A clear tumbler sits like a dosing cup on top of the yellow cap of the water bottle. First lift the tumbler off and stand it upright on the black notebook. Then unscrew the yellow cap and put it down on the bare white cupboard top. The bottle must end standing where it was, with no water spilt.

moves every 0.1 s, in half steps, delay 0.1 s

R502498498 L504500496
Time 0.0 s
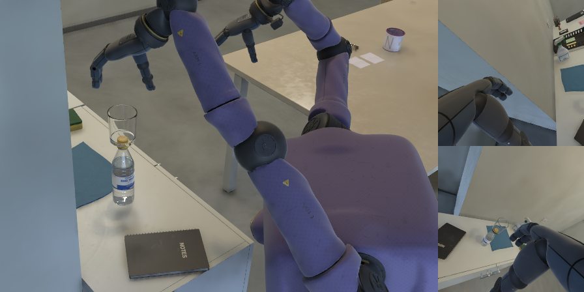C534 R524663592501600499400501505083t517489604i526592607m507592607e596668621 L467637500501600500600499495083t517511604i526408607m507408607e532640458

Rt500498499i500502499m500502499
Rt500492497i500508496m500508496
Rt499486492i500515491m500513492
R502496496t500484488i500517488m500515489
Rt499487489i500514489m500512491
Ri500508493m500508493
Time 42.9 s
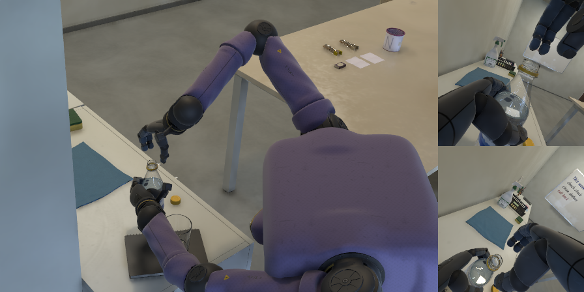C534 R477725562500600500433500574053t517506605i526574606m507574606e541652599 L478755566542542580588500453048t517493605i526429607m507429607e515725454

R499532492t500505500i500495500m500495500e478530502
R502522498
R502512498t500505500i500495500m500495500
R502506498t500504500i500495500m500495500
Rt500504500i500495500m500495500
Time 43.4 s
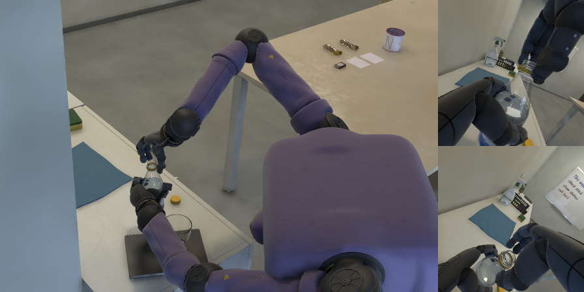C534 R476732561500600500433500575043t517511605i526569606m507569606e536658599 L478755566542542580588500453048t517493605i526429607m507429607e515725454

Rt500504500i500495500m500495500
Rt500504500i500495500m500495500
Rt500504500i500495500m500495500
Rt500504500i500495500m500495500
Rt500504500i500495500m500495500
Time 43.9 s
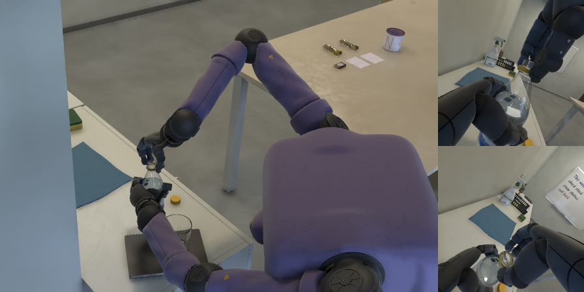C534 R476733561500600500433500575028t517517606i526560606m507560606e536658599 L478755566542542580588500453048t517493605i526429607m507429607e515725454

Rt500504500i500495500m500495500
Rt500504500i500499500m500495500
Rt499504500i500501500m500501500 Lt499468494m500516497
Rt499504500m500501500
Rt500505500
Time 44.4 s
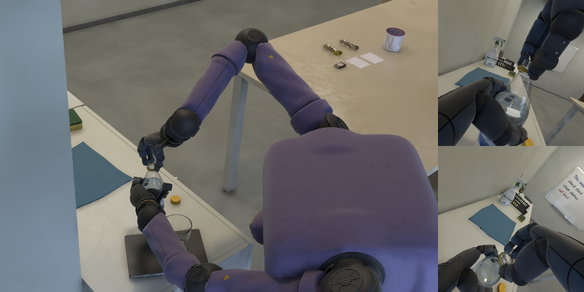C534 R476732561500600500433500575021t517522606i526559607m507559607e536658599 L478755566542542580588501453048t517493605i526430607m507429607e515725454

Rt501511497i500489496m500494498 Lt499476497i500520495m500512498
Rt502523491i500480492m500488496 Lt499492500i500507499m500504500
Rt504532484i500474487m500484494 Lt500501500i500499500m500499500
Rm500486495 Lt500503500i500497500m500497500
Rt505532485 Lt500504500i500495500m500495500
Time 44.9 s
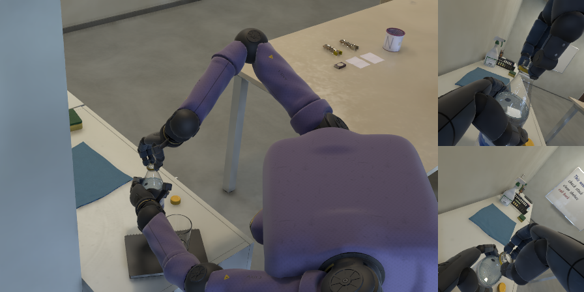C534 R476733561500600500433500575015t516525605i526556606m507556606e536658599 L478755566542542580588500453052t517495605i526428607m507428607e515725454

Lt500514499i500485500m500483499
Lt500517498i500484500m500481499
Lt500511499m500488500
Lt500502500
hold
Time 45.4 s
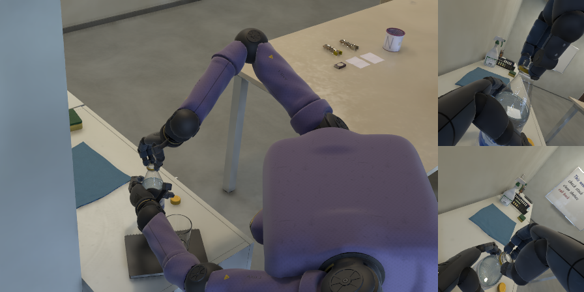C534 R476733561500600500433500575016t516524605i526556606m507556606e536658599 L478755566543542580588500453083t517512604i526410607m507410607e515725454

Lt500498501
hold
hold
Rt506533484
hold
Lt500499501
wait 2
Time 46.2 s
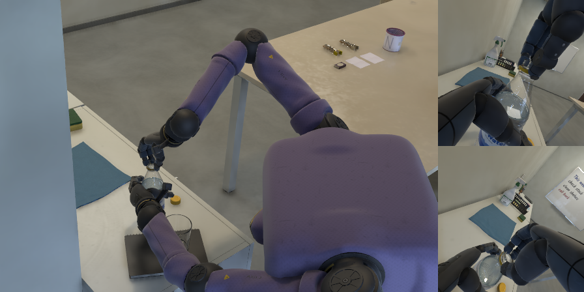C534 R476733561500600500433500575016t516524605i526556606m507556606e536658599 L478755566543542580588500453083t517509605i526410607m507410607e515725454

hold
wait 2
L501494490
L495494482
L488494469
L483494459
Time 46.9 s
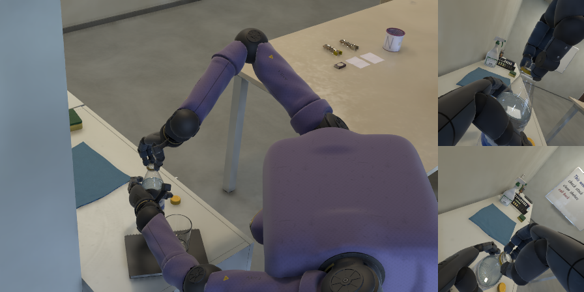C534 R476733561500600500433500575016t516524605i526556606m507556606e536658599 L477754564543542580588500453083t517509605i526410607m507410607e514725453

R502492498 L478492448
R502490498 L474490440
R500484500 L467488431e480496444
R496478504t507533484 L464488423e480494442
R489476509500496500500 L464486421
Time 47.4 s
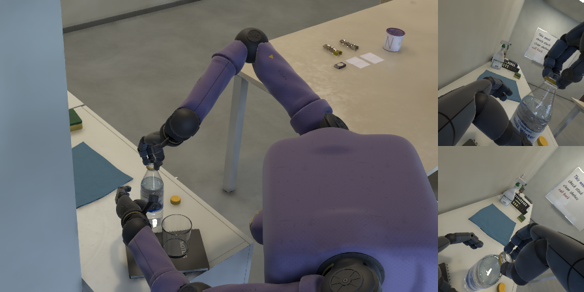C534 R476732561500600500433500575016t516524605i526556606m507556606e537657599 L470753550542542580588500453083t517509605i526410607m507410607e509726440

R485474515500492500500 L467488427
R478474522500488500500 L476490446
R474478526500484500500 L487492465
R468484532502476500500 L495496482
R463490535502470500500
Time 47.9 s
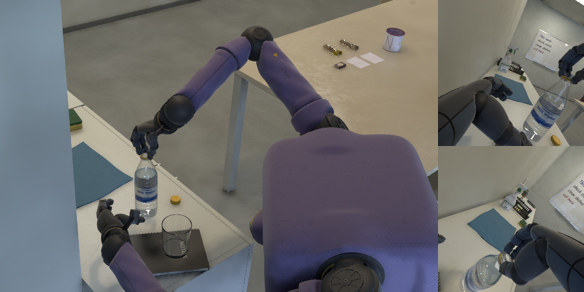C534 R471727567500600500427500568016t518524605i526556606m507556606e540657602 L461751534543542580588500453083t517509605i526410607m507410607e507726428

R461494539500468500500
R461498537500466500500
R461504535500468500500
R465506533502472500500 L504496496
R472508528502478502500
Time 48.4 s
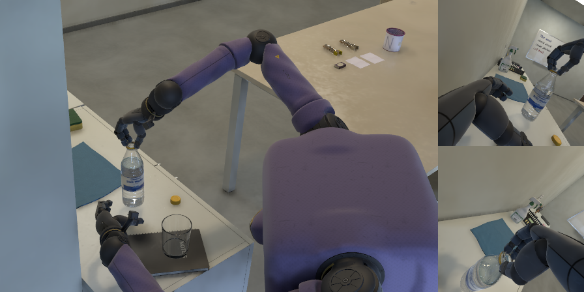C534 R458727578500600500409500542016t518524605i526556606m507556606e543663608 L461752534543542580588500453083t517509605i526410607m507410607e507726427

R476510520500484502500
R485510513500490500500
R491510507
R496506504500498500500
R500504500
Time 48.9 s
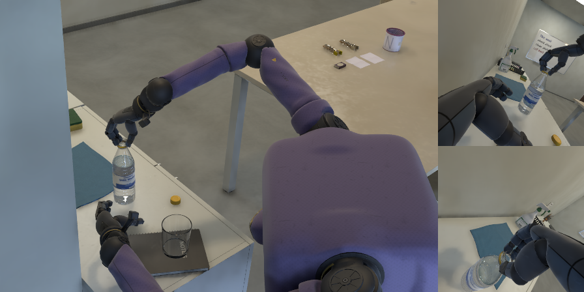C534 R453731583500600500405500531016t518524605i526556606m507556606e542666608 L461752534543542580588500453083t517509605i526410607m507410607e507726427

R502500498
Rt504533484
hold
R502500498t503526490i500482492m500490497
Rt501509498i500494498m500497499
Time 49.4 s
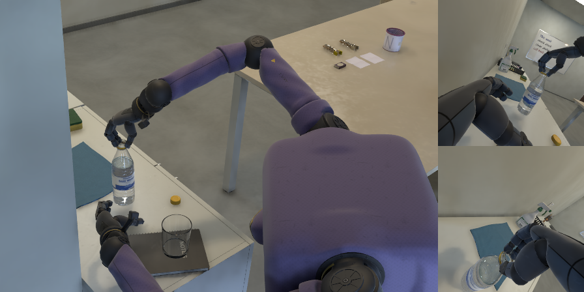C534 R453732583500600500405500531016t518524605i526556606m507556606e542666608 L461751534543542580588500453083t517509605i526410607m507410607e507726427

Rt500499500i500501500m500501500
Rt500497500i500503500m500503500
Rt500496500i500505500m500505500
Rt500484500i500517500m500517500 L502496498
Rt500481499m500515500
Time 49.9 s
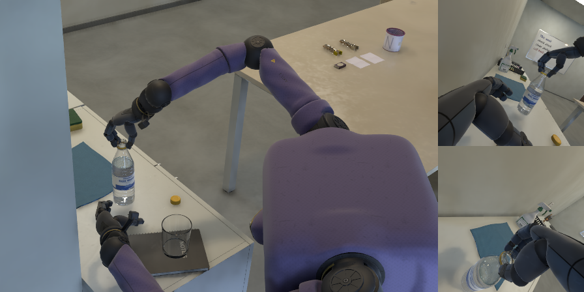C534 R453733583500600500405500531023t518520606i526559606m507559606e542667608 L461752534543542580588500453083t517509605i526410607m507410607e507726427

hold
Rt499496500i500503500
Rt499502500
hold
Rt500502500
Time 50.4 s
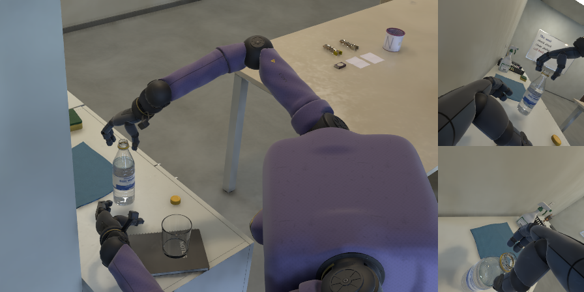C534 R452733583500600500405500531054t517504605i526574607m507574607e542667608 L461751534543542580588500453083t517509605i526410607m507410607e507726427

hold
hold
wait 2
L504494496
L506494494
L504494496
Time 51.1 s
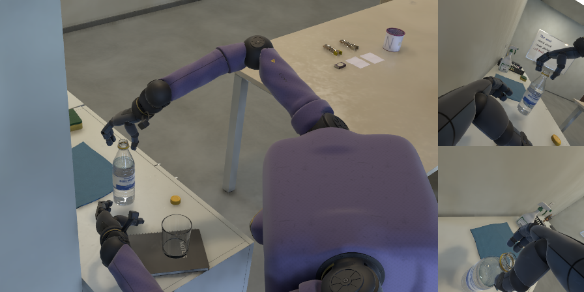C534 R452733583500600500405500531052t517506605i526574607m507574607e542667608 L461751533543542580588500453083t517509605i526410607m507410607e507726427

hold
hold
R502486496 L504496498
R504470496
R504446496
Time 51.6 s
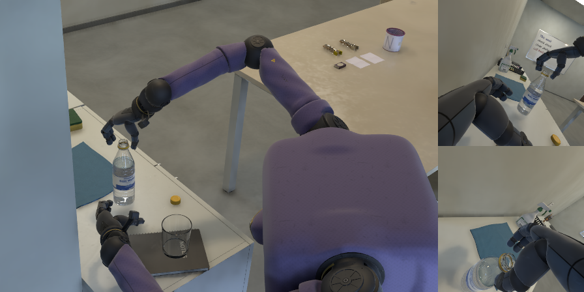C534 R452731583500600500405500531052t517506605i526574607m507574607e542666608 L461751533543542580588500453083t517509605i526410607m507410607e507726427

R504428498e508484499
R502414498e510480497
R502412498e507476492
R502428496
R504452498
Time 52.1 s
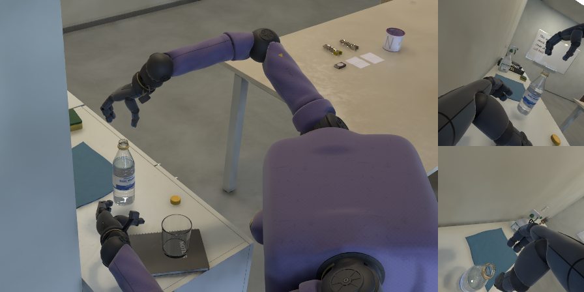C534 R452711583500600500405500531052t517506605i526574607m507574607e545661608 L461751533543542580588500453083t517509605i526410607m507410607e507726427

R504476498
hold
hold
hold
hold
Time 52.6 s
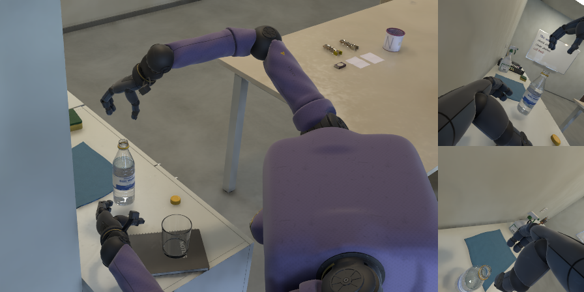C534 R453707583500600500405500531052t517506605i526574607m507574607e546659607 L461751533543542580588500453083t517509605i526410607m507410607e507726427

hold
hold
hold
hold
hold
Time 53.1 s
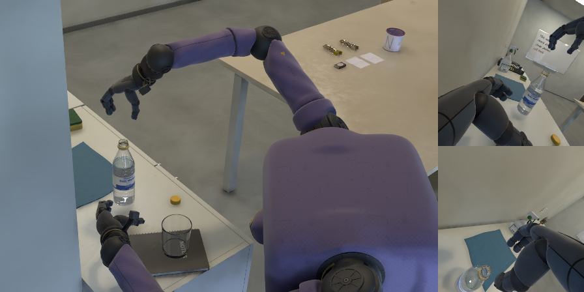C534 R453707583500600500405500531052t517506605i526574607m507574607e546659607 L461751533543542580588500453083t517509605i526410607m507410607e507726427

done
